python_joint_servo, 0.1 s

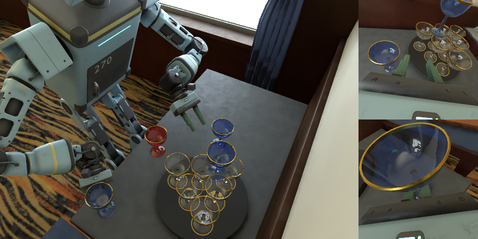R joints 50 68 -89 125 -19 -86 -58, 364 -406 30, 69 -46 -56, -56 -83 0, 12. L joints 69 25 -76 117 0 -74 -112, 509 9 169, 81 -28 -52, -33 -95 1, 44. Torso joints 449. Base. Camera 798 -585 920, -36 57 -74, 84 54 0
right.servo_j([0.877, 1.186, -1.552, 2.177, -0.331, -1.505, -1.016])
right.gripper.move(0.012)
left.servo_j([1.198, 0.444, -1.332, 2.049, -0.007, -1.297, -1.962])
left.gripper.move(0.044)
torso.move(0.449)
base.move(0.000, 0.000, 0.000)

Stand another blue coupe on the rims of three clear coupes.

right.gripper.move(0.008)
left.servo_j([1.131, 0.586, -1.350, 2.129, -0.058, -1.233, -1.933])
